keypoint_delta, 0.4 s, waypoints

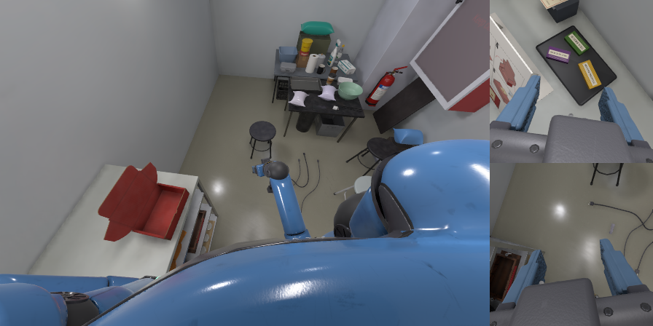R 83 699 417, -17 81 56, 96 0 29, 70. L -615 518 -149, -54 71 -45, -64 0 77, 76. Base. Head -17 58. Camera 846, 0 85 53, 100 0 0

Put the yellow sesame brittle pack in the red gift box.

R500500500 L500500500 B490534419
